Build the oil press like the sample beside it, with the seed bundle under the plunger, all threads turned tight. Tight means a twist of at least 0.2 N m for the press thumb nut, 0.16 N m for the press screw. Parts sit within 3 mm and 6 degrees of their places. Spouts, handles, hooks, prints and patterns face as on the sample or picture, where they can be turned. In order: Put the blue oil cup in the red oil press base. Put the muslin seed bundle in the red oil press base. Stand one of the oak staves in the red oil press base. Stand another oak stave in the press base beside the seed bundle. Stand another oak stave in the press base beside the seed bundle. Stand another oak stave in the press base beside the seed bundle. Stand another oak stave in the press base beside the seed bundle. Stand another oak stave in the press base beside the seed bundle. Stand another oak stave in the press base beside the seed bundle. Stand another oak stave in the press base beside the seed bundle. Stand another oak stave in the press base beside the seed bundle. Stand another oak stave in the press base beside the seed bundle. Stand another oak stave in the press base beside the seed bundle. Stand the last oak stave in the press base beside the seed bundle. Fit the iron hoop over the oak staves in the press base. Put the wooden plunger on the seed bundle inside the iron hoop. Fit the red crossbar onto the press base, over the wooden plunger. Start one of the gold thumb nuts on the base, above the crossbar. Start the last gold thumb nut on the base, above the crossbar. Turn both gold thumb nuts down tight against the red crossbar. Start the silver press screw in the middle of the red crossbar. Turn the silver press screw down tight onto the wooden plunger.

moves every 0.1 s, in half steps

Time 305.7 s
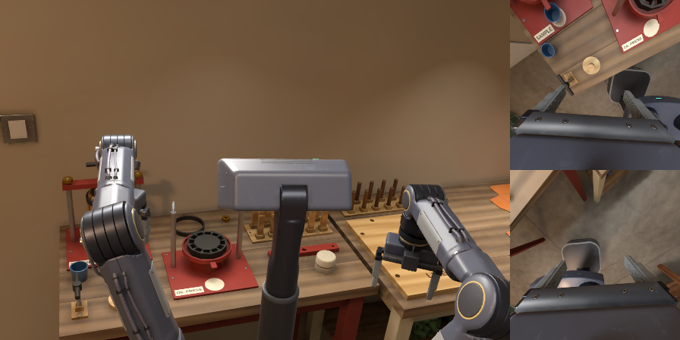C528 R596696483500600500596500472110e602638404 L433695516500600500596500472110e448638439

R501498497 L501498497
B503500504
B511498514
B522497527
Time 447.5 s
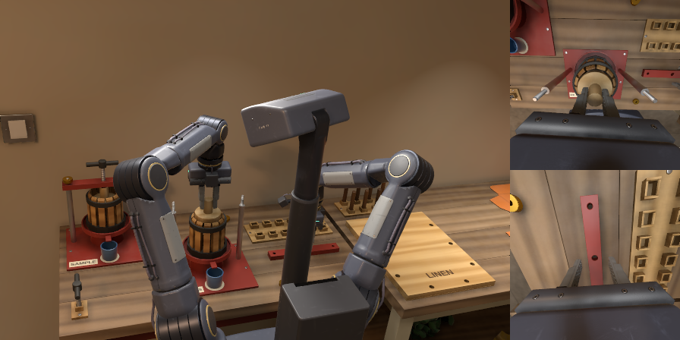C528 R556741587500600500471500596050e605649536 L482701566500600500597500523025e450642494

L501528497
L499534498
L499532498
L501528497
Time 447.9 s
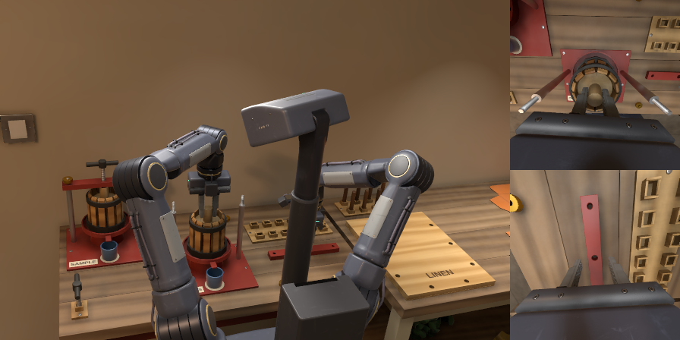C528 R556741587500600500471500596050e605649536 L482708566500600500597500524025e450643494

L501516497
hold
hold
R501516497
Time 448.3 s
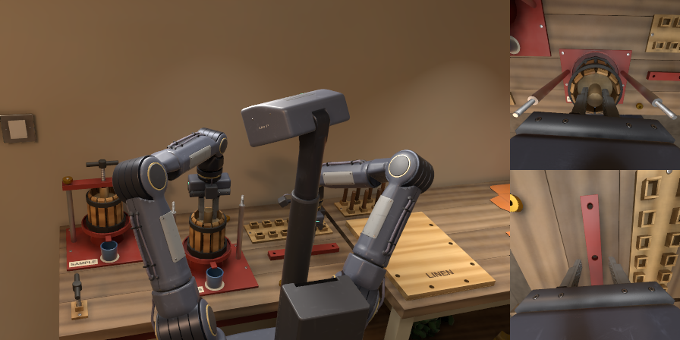C528 R556741587500600500471500596050e605649536 L482710566500600500597500524025e450643495

R501532497
R499540498
R499538498500502500460 L499500498502500499513
R499522498500502500460
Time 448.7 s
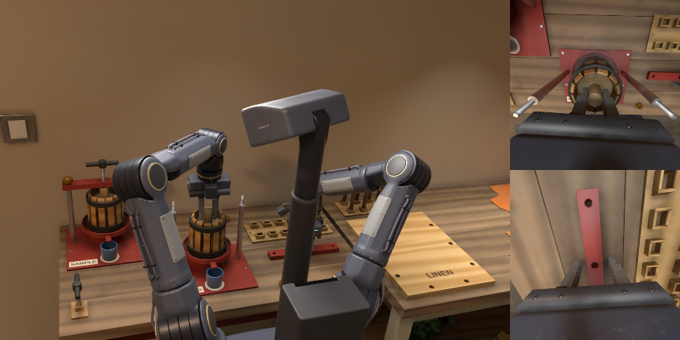C528 R556750587500600500471500596050e605651540 L482710566500600500597500524025e450643494

R501506497502500499460
hold
hold
R501498497500500500462
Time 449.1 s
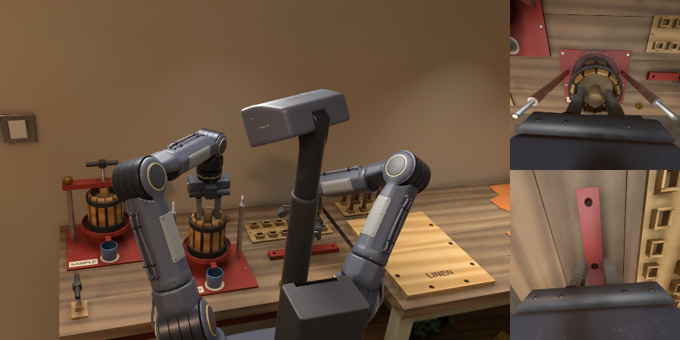C528 R556750587500600500471500596030e605651540 L482710566500600501597500524038e449643494

L501498497
hold
R501494497 L501496497
R499478498 L501480497
R499456498 L501460497
R499430498500500500500 L499438496
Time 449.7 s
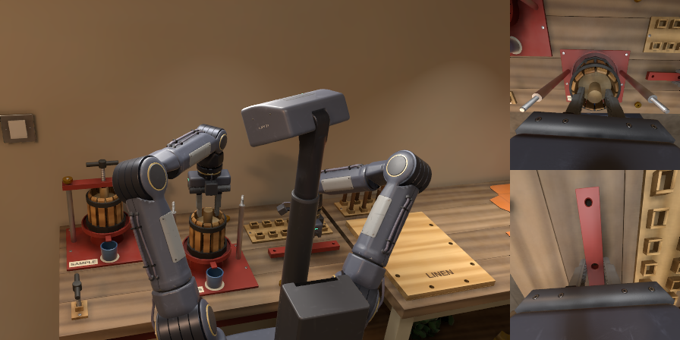C528 R556746587500600500471500596030e605650538 L482706566500600501597500524038e450642494

R500408500 L495424493
R499402498 L482420481
R496404498 L466422468
R491406497 L445434448
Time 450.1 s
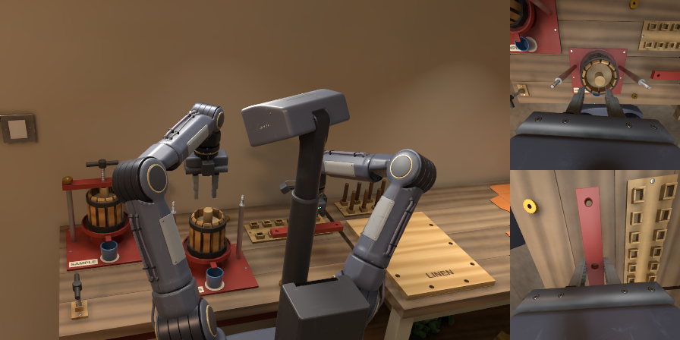C528 R556727587500600500471500596030e604645529 L478689563500600501597499524038e450641489

R485406496 L425450433
R474406491e495496493 L415476422498500501500
R462402487 L413496419
R445402484 L412510417
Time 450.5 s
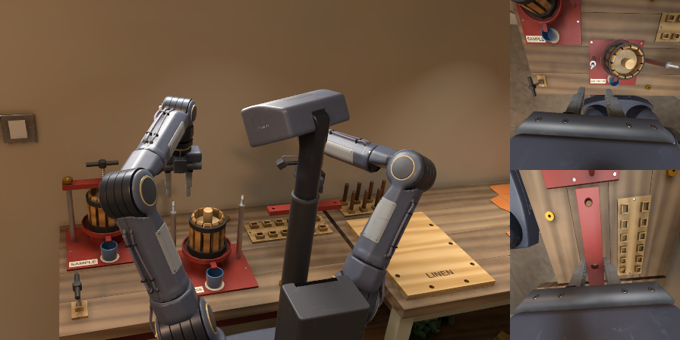C528 R550707585500600500471500596030e603643527 L461683547500600501597500524038e448638470

R428404479 L413516419
R413414475 L414518421
R403426472 L420518426
R394446468 L439514442
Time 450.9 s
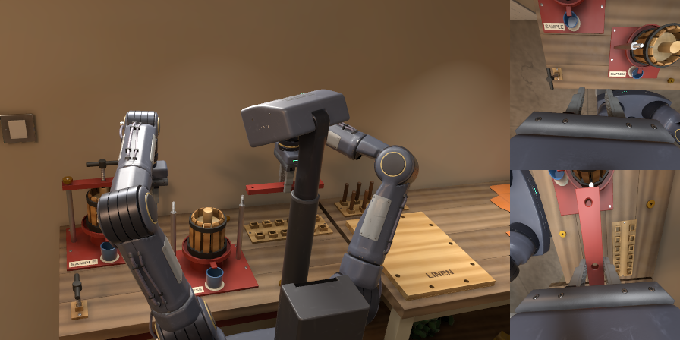C528 R532689580501600500471500596030e594645536 L442687530500600501597500523038e452638453

R388466467501498502500 L462508463
R383480466 L482502481
R384488465 L495500493
R381492465
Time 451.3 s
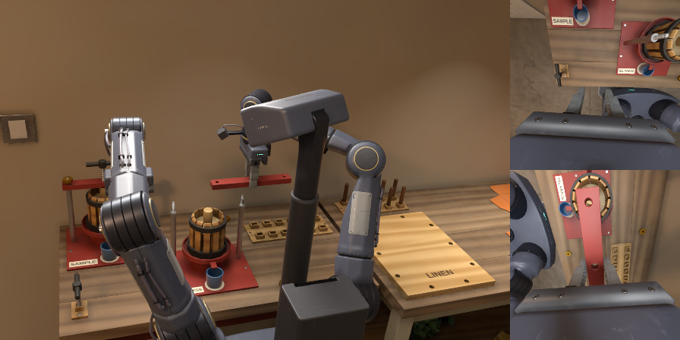C528 R507684573500600500471500596030e577647545 L437688525500600500597500524038e454639449

R384494465e396524525
R398504468
R416518473
R452530482
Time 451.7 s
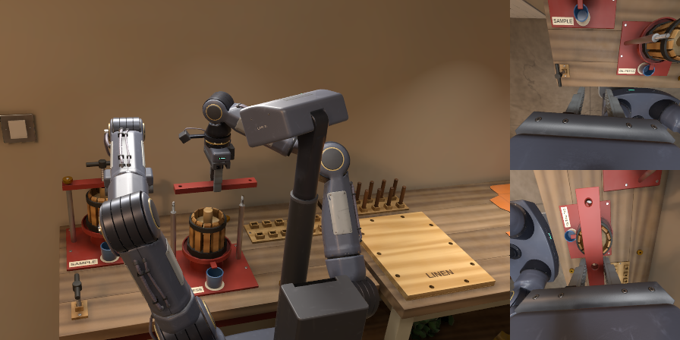C528 R484686567500600500470500596030e556652549 L437688525500600500597500524038e454639449

R481536494
R502522499
hold
hold
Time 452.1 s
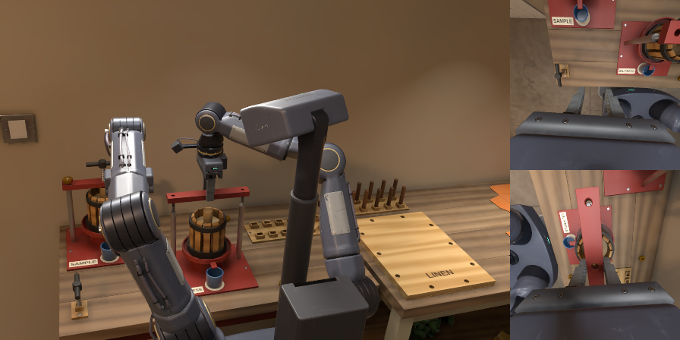C528 R481692566500600500470500596030e556653550 L437688525500600500597500524038e454639449

hold
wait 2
R504494499 L504498499
R506494501
hold
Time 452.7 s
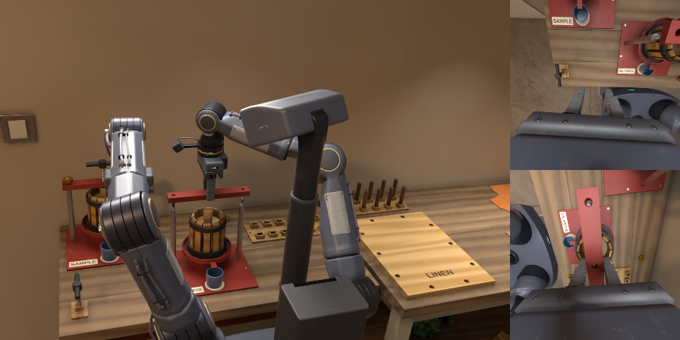C528 R482692566500600500470500595030e556653550 L437688525500600500597500524038e454639449

R503494498 L503498498
hold
hold
R502500496
R502504496498500501500
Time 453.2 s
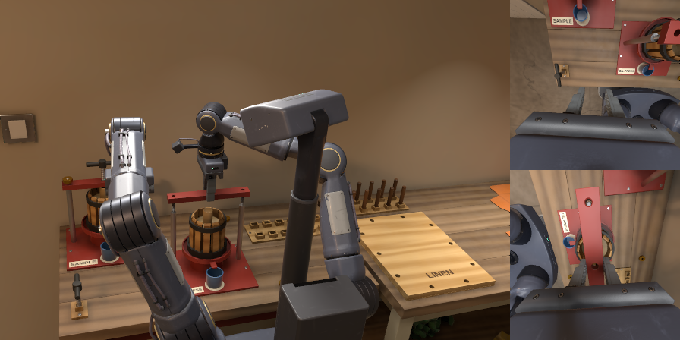C528 R482693566500600500470500595030e556653550 L437688525500600500597500524038e454639449

R501508497
R502510499
R503518498
R503524498
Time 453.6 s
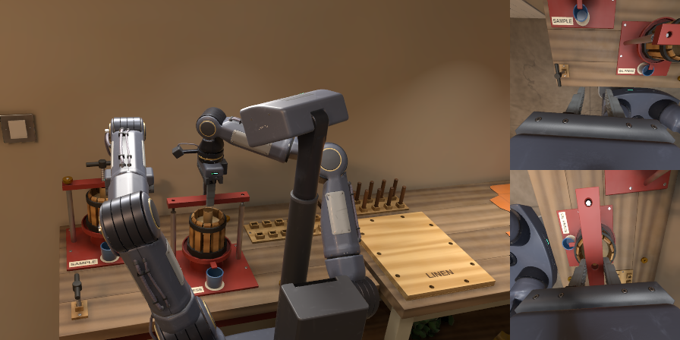C528 R482697566500600500470500595030e557653551 L437688525500600500597500524038e454639449

R503524498
R503520498
hold
R502498499
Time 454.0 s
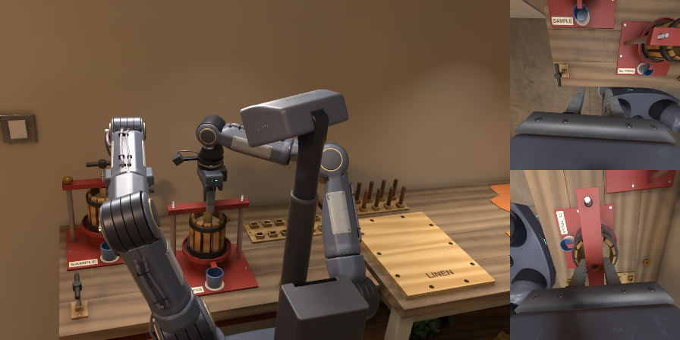C528 R482701566500600500470500595030e558654551 L437688525500600500597500524038e454639449

hold
hold
R503500498501498502512
hold
R503500498500500500500
